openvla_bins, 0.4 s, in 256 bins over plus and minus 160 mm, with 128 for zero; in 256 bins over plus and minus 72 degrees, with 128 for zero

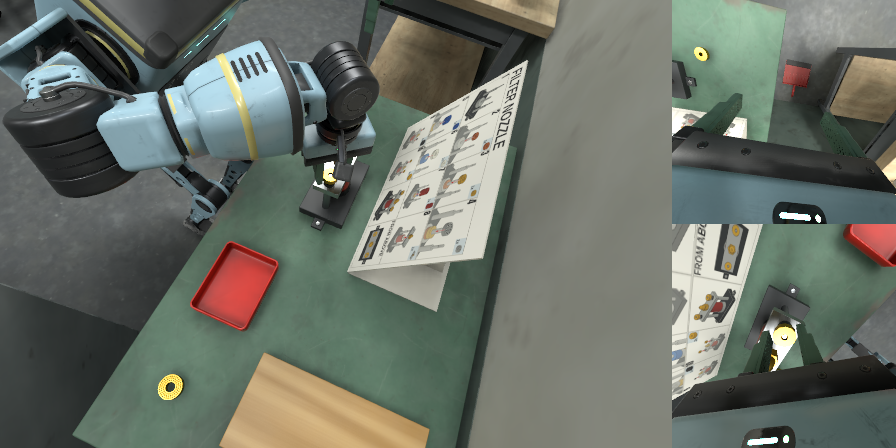R -9 -90 611, -10 43 90, -95 23 -21, 35. L 98 -468 742, -10 43 90, 42 -80 43, 110. Base. Camera 650, 10 -43 -90

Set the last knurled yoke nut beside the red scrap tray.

128 128 128 131 115 101 52 128 128 128 128 128 128 255 128 128 128
